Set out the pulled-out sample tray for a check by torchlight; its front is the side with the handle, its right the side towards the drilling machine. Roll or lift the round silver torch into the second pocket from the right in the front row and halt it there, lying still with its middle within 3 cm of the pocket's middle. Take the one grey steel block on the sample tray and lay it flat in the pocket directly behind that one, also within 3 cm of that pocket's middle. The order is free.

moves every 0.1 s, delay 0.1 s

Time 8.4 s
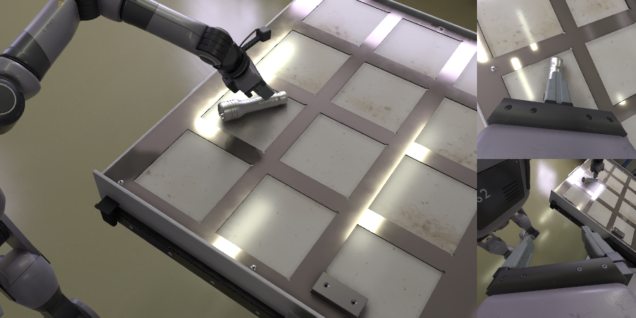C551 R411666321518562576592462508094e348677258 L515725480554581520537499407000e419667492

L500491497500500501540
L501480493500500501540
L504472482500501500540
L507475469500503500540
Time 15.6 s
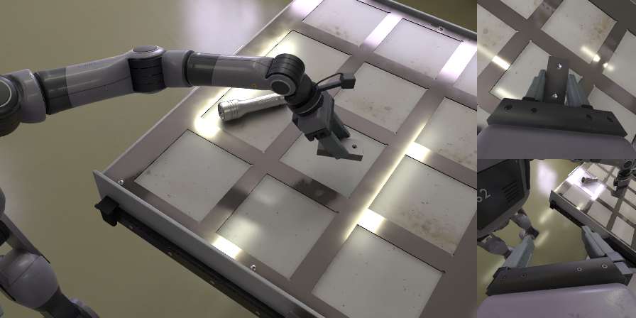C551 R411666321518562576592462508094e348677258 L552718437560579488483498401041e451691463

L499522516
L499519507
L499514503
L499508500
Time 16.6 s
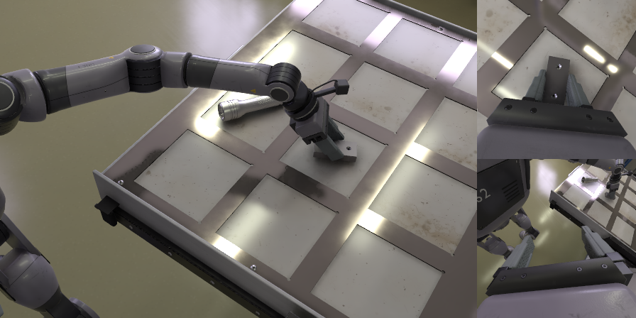C551 R411666321518562576592462508094e348677258 L552730445560579489485498401041e449693466

hold
L499497500
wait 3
L499499500
L499500500
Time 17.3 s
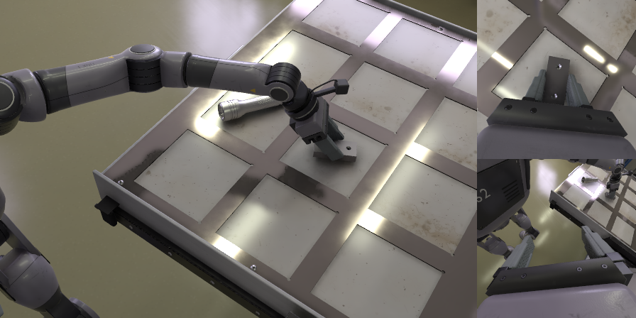C551 R411666321518562576592462508094e348677258 L552730445560579489485498401041e449693466

L499501500
L500502500500500500528
hold
hold
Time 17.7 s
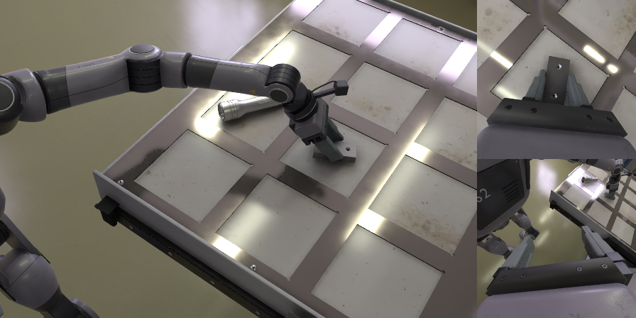C551 R411666321518562576592462508094e348677258 L552730445560579489485498401041e449694466

hold
hold
hold
hold
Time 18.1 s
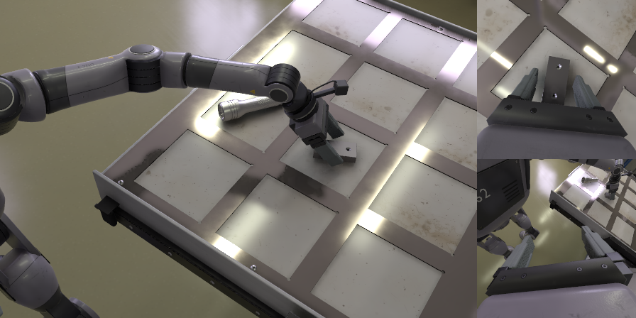C551 R411666321518562576592462508094e348677258 L552730445560579489485498401069e449694466

hold
hold
hold
L500501500
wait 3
L499490501
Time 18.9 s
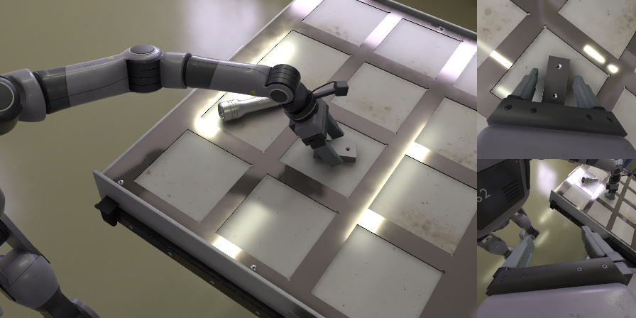C551 R411666321518562576592462508094e348677258 L552731445560579489485498401069e449694466

L498478502
L494468505
L489465507
L481465513
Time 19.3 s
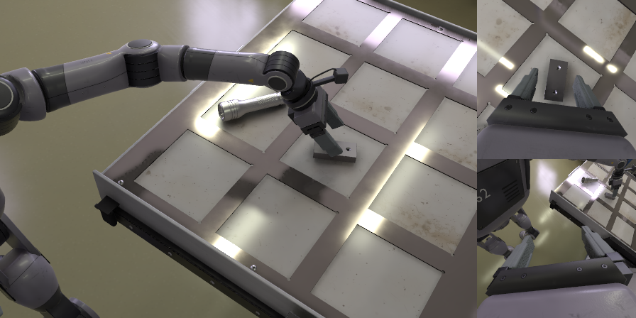C551 R411666321518562576592462508094e348677258 L550722446560579490485498401069e448691467

L476466517
L472472519
L472478518
L475483517
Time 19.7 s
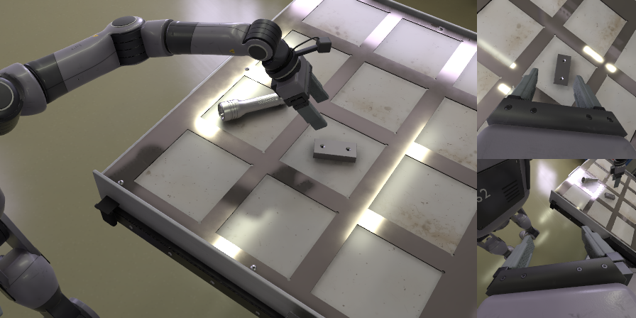C551 R411666321518562576592462508094e348677258 L540709453560579490485499401069e441685477

L477485515
L480488512
L484490510
L491495506
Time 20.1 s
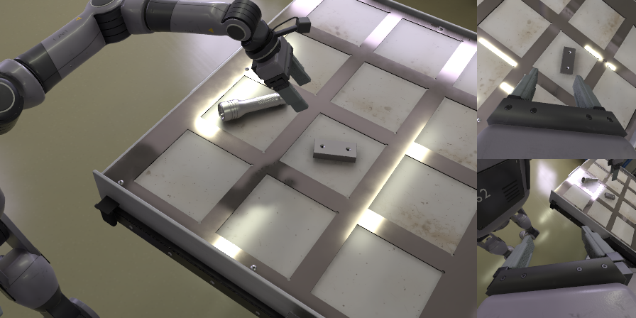C551 R411666321518562576592462508094e348677258 L530703459560579490485499401069e432677485

L497498503
hold
hold
hold
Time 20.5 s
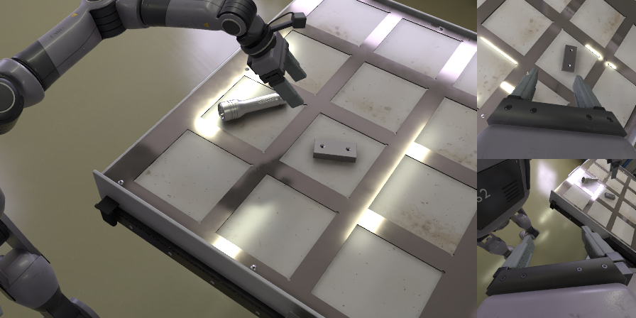C551 R411666321518562576592462508094e348677258 L529702460560579490485498401069e430675487

hold
hold
hold
hold
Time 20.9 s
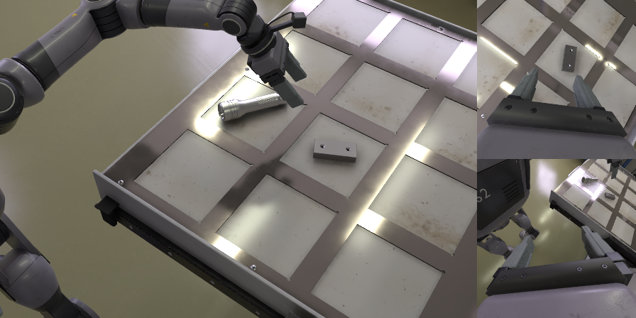C551 R411666321518562576592462508094e348677258 L529702460560579490485498401069e430675487

hold
hold
